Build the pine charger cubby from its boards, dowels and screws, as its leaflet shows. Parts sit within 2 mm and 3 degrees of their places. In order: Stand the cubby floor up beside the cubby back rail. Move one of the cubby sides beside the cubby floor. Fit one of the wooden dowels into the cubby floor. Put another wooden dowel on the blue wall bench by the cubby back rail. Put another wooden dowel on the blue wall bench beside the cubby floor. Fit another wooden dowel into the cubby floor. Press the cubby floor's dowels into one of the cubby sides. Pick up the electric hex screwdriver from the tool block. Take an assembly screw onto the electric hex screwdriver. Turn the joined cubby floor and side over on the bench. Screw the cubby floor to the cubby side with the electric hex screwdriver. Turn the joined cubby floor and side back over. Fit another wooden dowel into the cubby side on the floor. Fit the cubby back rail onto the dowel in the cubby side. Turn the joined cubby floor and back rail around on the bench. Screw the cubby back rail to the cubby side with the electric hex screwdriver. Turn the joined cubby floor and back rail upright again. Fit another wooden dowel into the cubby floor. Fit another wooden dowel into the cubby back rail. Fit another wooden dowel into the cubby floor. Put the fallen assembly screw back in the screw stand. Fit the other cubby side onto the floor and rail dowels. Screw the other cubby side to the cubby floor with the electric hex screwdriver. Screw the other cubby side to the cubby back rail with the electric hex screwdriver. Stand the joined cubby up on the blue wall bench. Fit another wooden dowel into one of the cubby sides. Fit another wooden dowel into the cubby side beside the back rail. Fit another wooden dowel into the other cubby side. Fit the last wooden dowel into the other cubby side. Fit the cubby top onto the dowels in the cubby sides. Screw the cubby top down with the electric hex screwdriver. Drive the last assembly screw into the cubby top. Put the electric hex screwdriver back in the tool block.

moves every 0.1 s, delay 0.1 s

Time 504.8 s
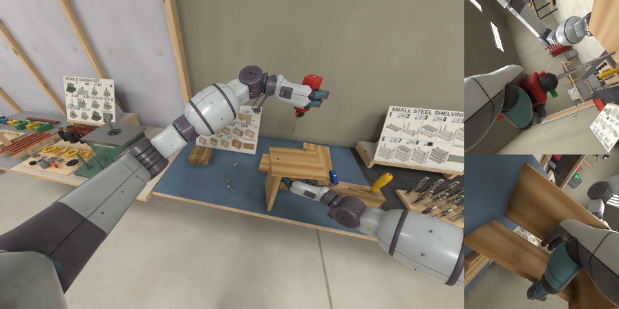C542 R572633371500502600400502500100t521498653i530618655m506618654e656582232 L577551381595509529470510595000t513444641i527462631m508457597e430584337 E513541

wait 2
Rt501504500i500497500m500497500
Rt501507500i500493500m500493500
Rt500510500i500490500m500490500
Rt500511500i500489500m500489500
Rt499500500i500489500m500489500
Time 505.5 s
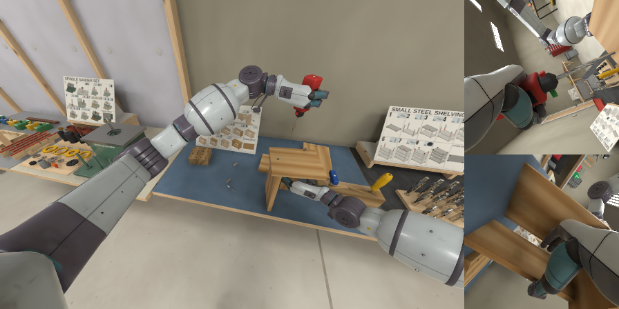C542 R572633371500502600400502500088t522504653i530611655m506612654e656582232 L577551381595509529470510595000t513444641i527462631m508457597e430584337 E513541

Rt500499500i500489500m500489500
Rt500498500i500501500m500489500
Rt501516501i500494500m500499500
Rt502534498i500485499m500496499
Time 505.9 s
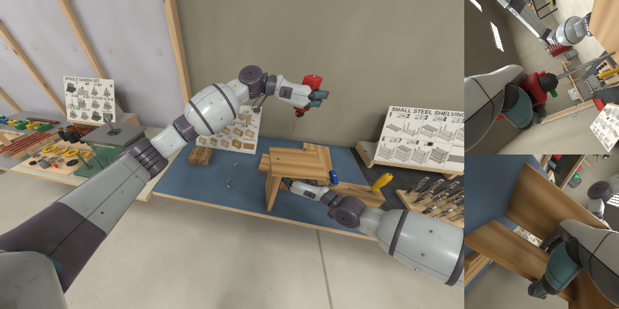C542 R572633371500502600400502500078t521502653i530602655m506601655e656582232 L577551381595509529470510595000t513444641i527462631m508457597e430584337 E513541

Rt503549493i500474496m500491497
Rt502545493m500487497
Ri499472495m500485497
hold
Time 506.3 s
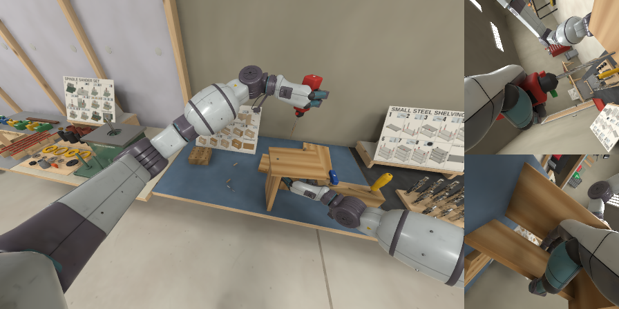C542 R573633371500502600400502500075t522508653i530603655m506603654e656582232 L577551381595510529470510595000t513444641i527462631m508457597e429584337 E513541

hold
hold
hold
hold
hold
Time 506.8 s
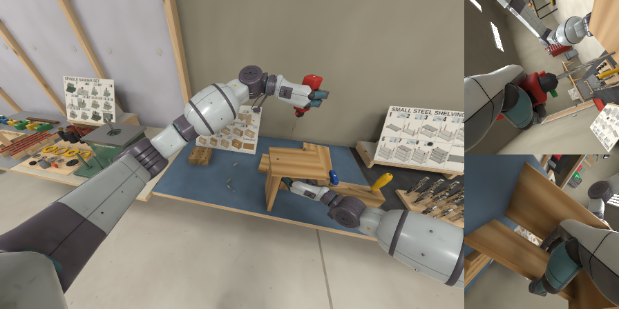C542 R573633371500502600400502500075t521507654i529602655m506603655e656582232 L577551381595509529470510595000t513444641i527462631m508457597e430584337 E513541

L510504497500500500500
L520508495500500499500
L526511494500500498500
L525511495500499498500
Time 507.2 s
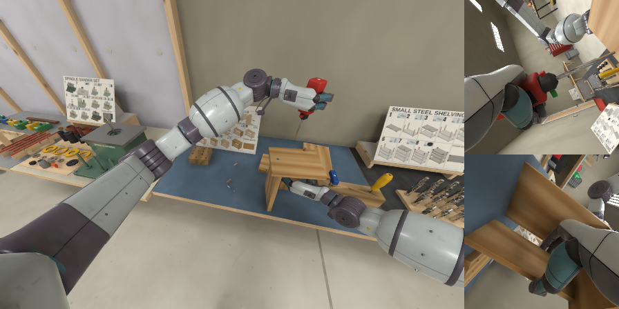C542 R573633371500502600400502500074t521507654i529602655m506602654e656582232 L582553380596508529471511595000t513444641i527462631m508457597e433586337 E513541

L524512495499500498500
L521511495
L513512496500500499500
L505512498
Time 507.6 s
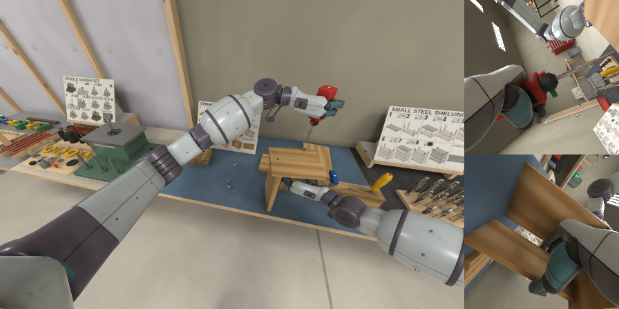C542 R572633371500502600400502500074t521508654i529602655m506603654e656582232 L591558378596505528471512595000t513444641i527462631m508457597e441590336 E513541

L501509499
hold
hold
hold
L498500499
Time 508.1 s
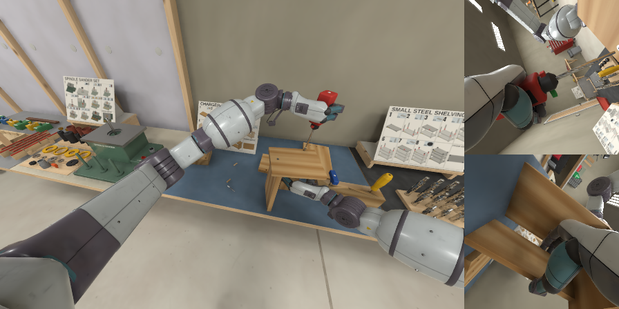C542 R572633371500502600400502500074t521508654i529602655m506603654e656582232 L592561378596504529471512595000t513444641i527462631m508457597e442592335 E513541

L497501499499500502500
L498502500
L500501500
L500502499
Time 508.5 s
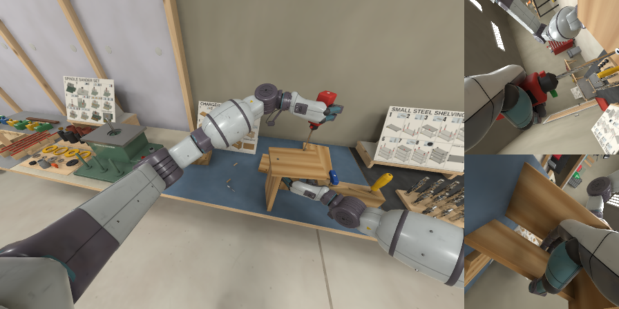C542 R573633371500502600400502500074t521508654i529602655m506603654e656582232 L591562378596505529471512595000t513444641i527462631m508457597e441592335 E513541

L500501499
L500502499
L500502500
L500502500
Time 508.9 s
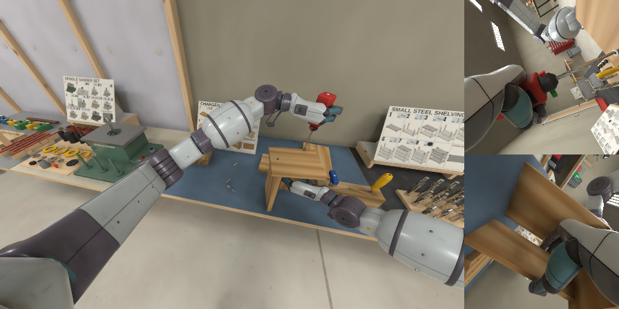C542 R573633371500502600400502500074t521508654i529602655m506602654e656582232 L592563378596505529471512595000t513444641i527462631m508457597e441593335 E513541

L500502500
hold
hold
L499499500
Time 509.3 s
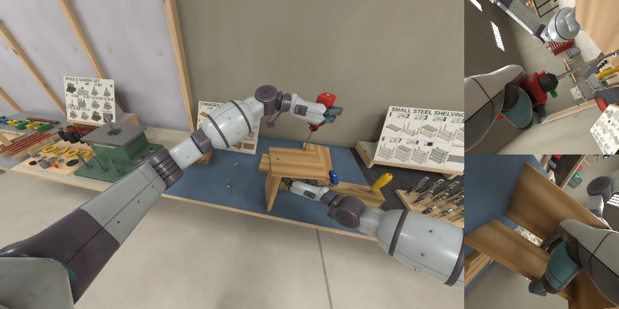C542 R573633371500502600400502500074t521508654i529602655m506602655e656582232 L592563378596506529471512595000t513444641i527462631m508457597e441593335 E513541

L499496500
L500495500
L501495500
L501497499
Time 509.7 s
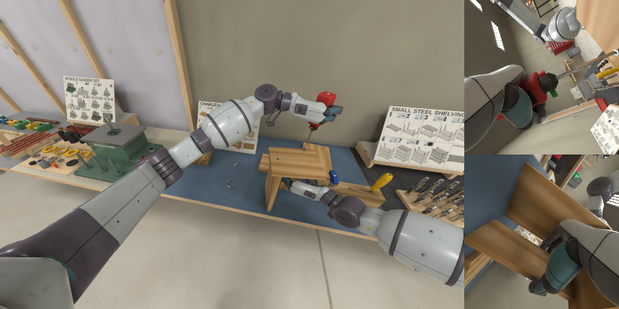C542 R572633371500502600400502500074t521508654i529602655m506603654e656582232 L592562378596506529471512595000t513444641i527462631m508457597e441592335 E513541

L501498499500500500500
hold
hold
L500500501
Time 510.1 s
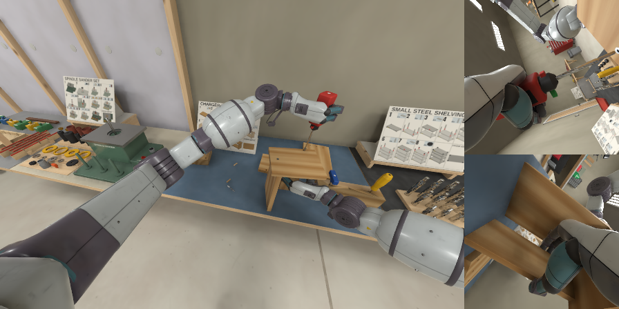C542 R572633371500502600400502500074t521508654i529602655m506603654e656582232 L592562378596505529471512595000t513444641i527462631m508457597e442592335 E513541

L501502501
hold
hold
hold
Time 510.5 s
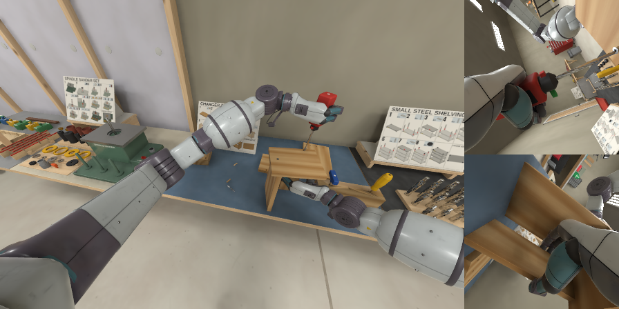C542 R572633371500502600400502500074t521508654i529602655m506603654e656582232 L592563378596505529471512595000t513444641i527462631m508457597e442593335 E513541

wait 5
L499499499
L498500498
Rt501544492
hold
L500500499
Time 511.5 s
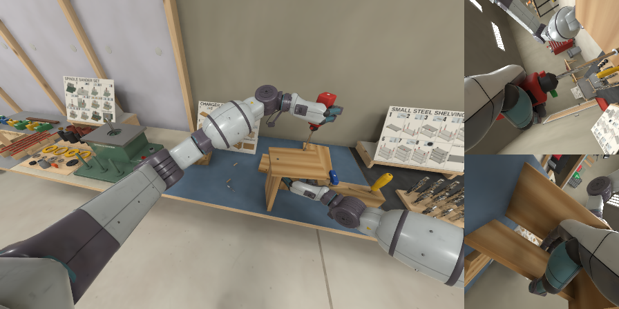C542 R572633371500502600400502500074t521508653i529602655m506603654e656582232 L592563378596505529471512595000t513444641i527462631m508457597e441593335 E513541

L500502499
L500502499
L500502500
L500502500
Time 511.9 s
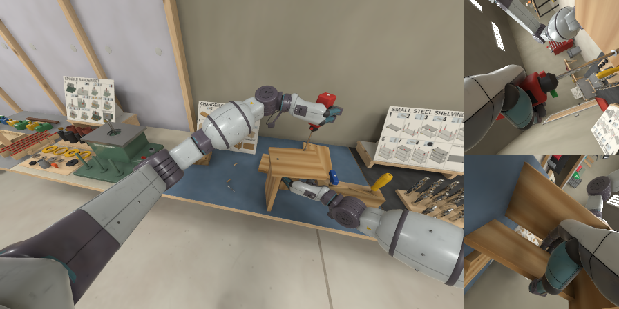C542 R572633371500502600400502500074t521508653i529602655m506603654e656582232 L592563378596505529471512595000t513444641i527462631m508457597e441593335 E513541

hold
hold
hold
hold
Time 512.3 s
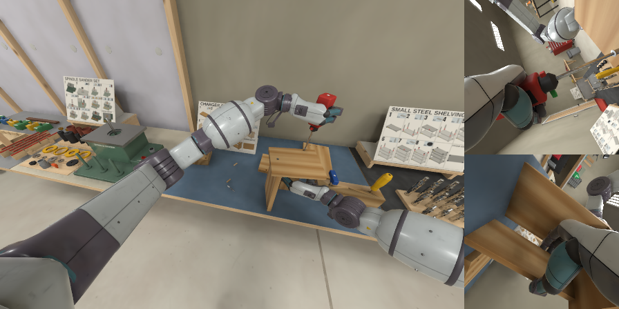C542 R572633371500502600400502500074t521508653i529602655m506603654e656582232 L592564378596506529471512595000t513444641i527462631m508457597e441593335 E513541

hold
hold
L500502500
L500504500
L500505500
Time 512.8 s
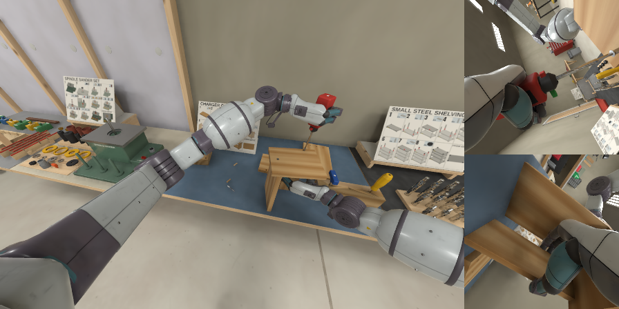C542 R572633371500502600400502500074t521508653i529602655m506603654e656582232 L592564378596505528472512595000t513444641i527462631m508457597e442593334 E513541

hold
hold
hold
hold
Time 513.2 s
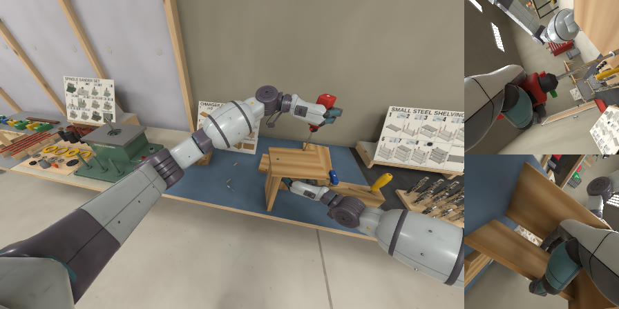C542 R572634371500502600400502500074t521508653i529602655m506603654e656582232 L592564378596507528472512595000t513444641i527462631m508457597e442592335 E513541

hold
R502499502 Lt504482492
L499504501
hold
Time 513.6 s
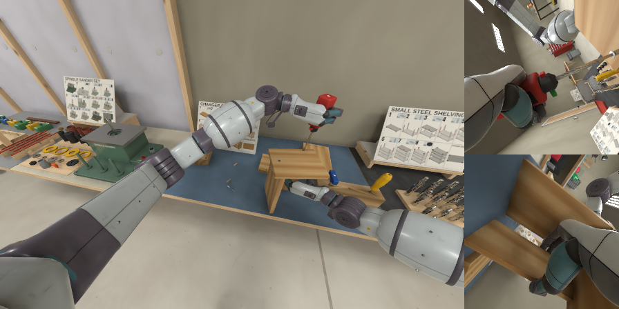C542 R572634371499502600400502499074t521508653i529602654m506602654e656581232 L592564378596507527472512595000t513443641i527462631m508456598e442592335 E513541

L500505501
L500506501
L500507501
hold
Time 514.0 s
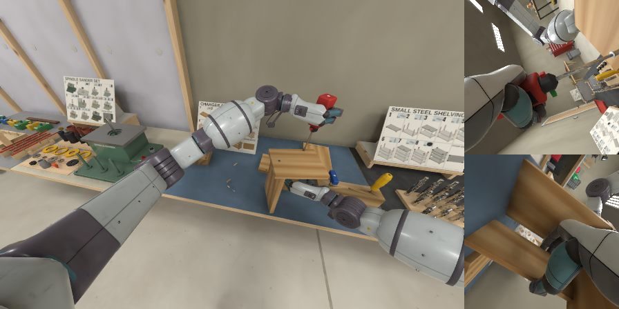C542 R572634371499502600400502499074t521508653i529602654m506602654e657581232 L592564378596507527472512595000t513443641i527462631m508456598e442592335 E513541

hold
hold
hold
hold
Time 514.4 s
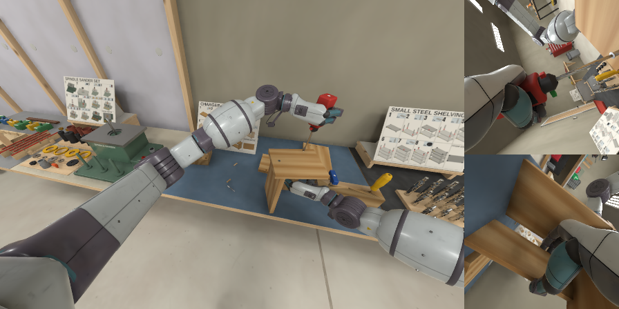C542 R572634371499502600400502499074t521508653i529602654m506602654e657581233 L592564378596508527472512595000t513443641i527462631m508456598e442592336 E513541

L499507502
L500507502
hold
L500508501
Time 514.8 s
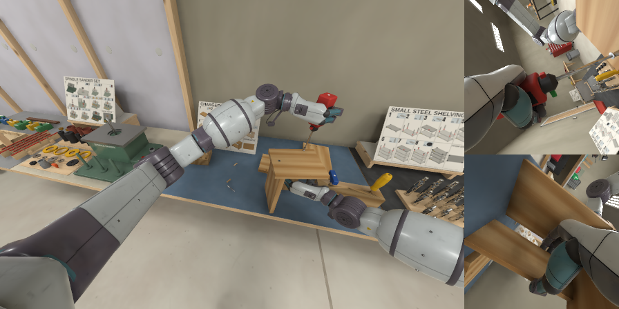C542 R572634371499502600400502499074t521508653i529602654m506602654e657581233 L592564378596508527472512595000t513443641i527462631m508456598e442591336 E513541

hold
hold
hold
hold
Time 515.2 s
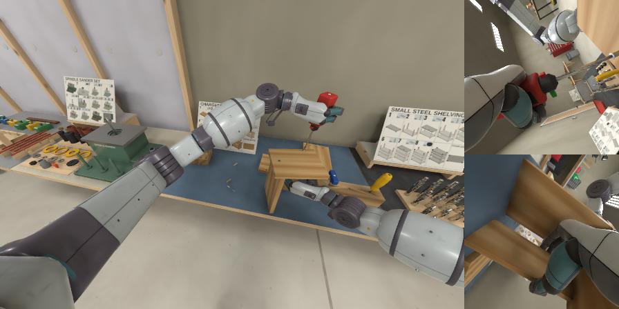C542 R572634371499502600400502499074t521508653i529602654m506602654e657581233 L592563378596508527472512595000t513443641i527462631m507456598e442591336 E513541

hold
hold
L500505502
L500500502
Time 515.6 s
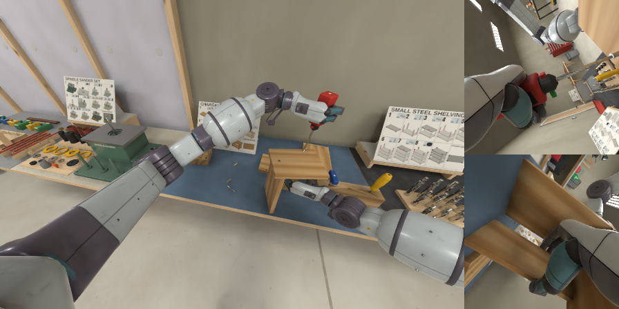C541 R572634371499502600400502499074t521508653i530602654m506602654e657581233 L592563378596509528472512595000t513443641i527462631m507455598e442590337 E513541

L500499502
hold
L499501500
hold
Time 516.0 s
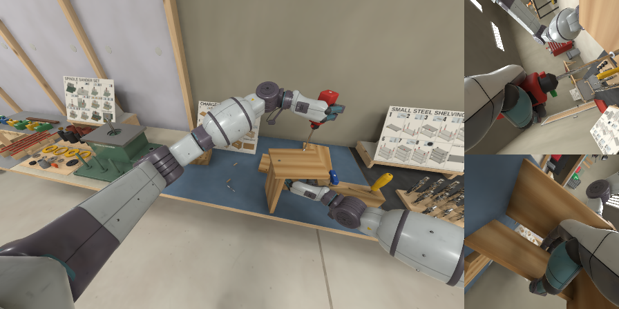C542 R572633370499502600400502499074t521508653i529602654m506602654e656581232 L592561378596507528471512595000t513443641i527462631m508456598e442590336 E513541

hold
hold
hold
hold
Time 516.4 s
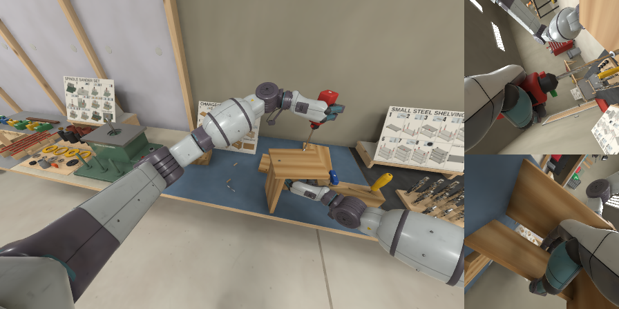C542 R572633370499502600400502499074t521508653i529602654m506602654e656581232 L592561378596506528471512595000t513443641i527462631m508456598e442591336 E513541

hold
L500497500
L501489500
L501477500
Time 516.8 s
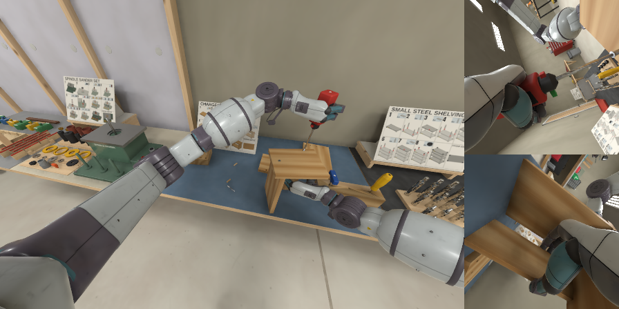C542 R572633371499502600400502499074t521508653i529602654m506602654e656581232 L592561378596506528471512595000t513443641i527462631m508456598e442591336 E513541

L500469499
L499477499
hold
L500500500
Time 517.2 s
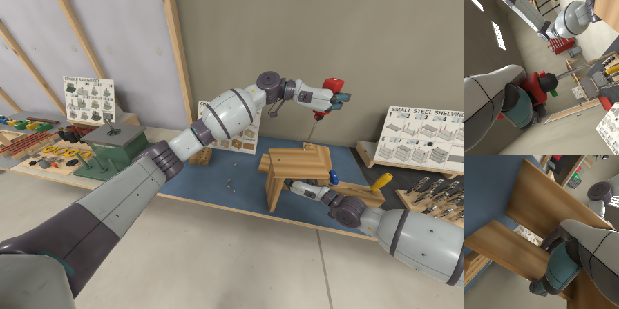C542 R573633371500502600400502500074t520508653i530602654m506602654e656581232 L592551378596505529471512595000t514443641i527462631m508456598e442586338 E513541

hold
Rt503543493i500473496
hold
hold
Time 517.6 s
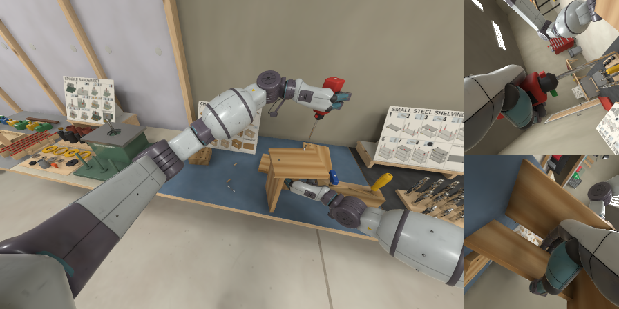C542 R573633371500502600400502500074t520508653i530602654m506602654e656582232 L592551378596505529471512595000t514443641i527462631m508456598e442586337 E513541

R500500500500498500500
R500500500500497500500
hold
R500500500
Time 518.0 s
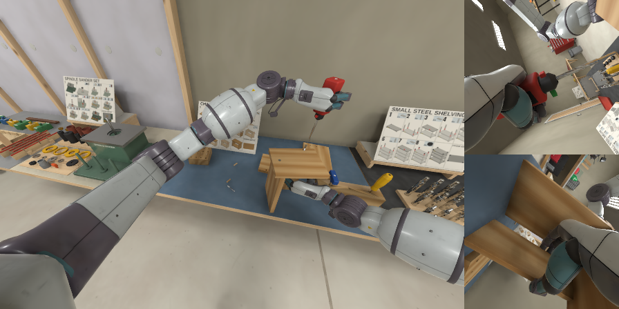C542 R573633371497502600400502497074t521508653i530602655m506602654e657580233 L592551378596505529471512595000t514443641i527462631m508456598e442586337 E513541

hold
hold
hold
hold
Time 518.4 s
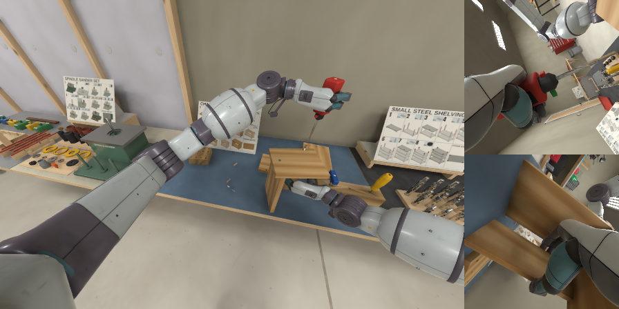C542 R573633371497502600400502497074t521508653i530602655m506602654e657580233 L592551378596505529471512595000t514443641i527462631m508456598e442586337 E513541

R500499499
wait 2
R500499500500498500500
R500499500500496500500
hold
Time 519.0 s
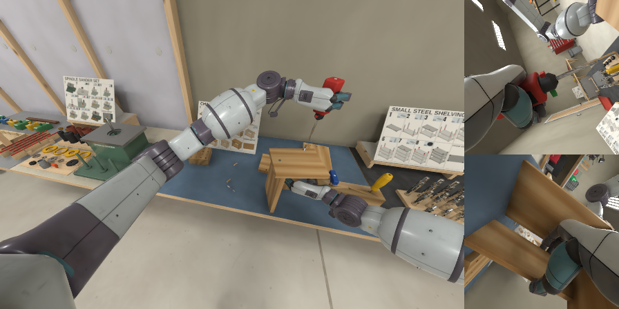C542 R573633371496502600400502496074t521508653i530602655m506602654e657579233 L592551378596505529471512595000t514443641i527462631m508456598e442586337 E513541

hold
hold
Rt504543493
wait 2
Rt501522499i500486499m500493499
Rt499500500i500499500m500499500
Ri500501500m500501500
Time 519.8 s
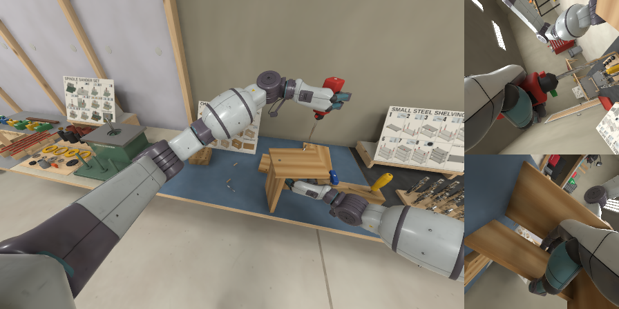C542 R573633371494502600400502494074t522508653i530602655m506602654e657577234 L592551378596505529471512595000t514443641i527462631m508456598e442586337 E513541

Rt499500500
Rt500501500i500501500m500501500
Rt500500499i500501500m500501500
Rt500497500i500505500m500505500
Rt500495500i499509500m500509500
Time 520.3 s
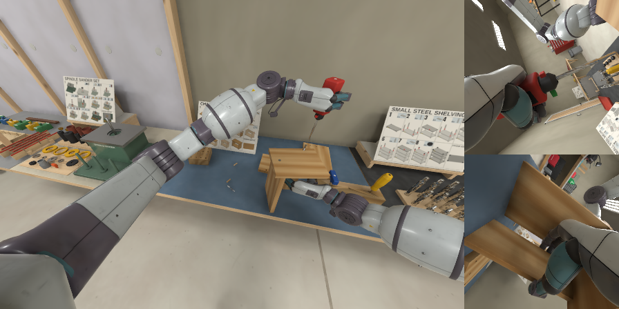C542 R573633371494502600400502494080t521505653i530605655m506605655e657577235 L592551378596505529471512595000t514443641i527462631m508456598e442586337 E513541

Rt500493500i499510500m500511500
Ri500508500
Rt500498500i500504500
hold
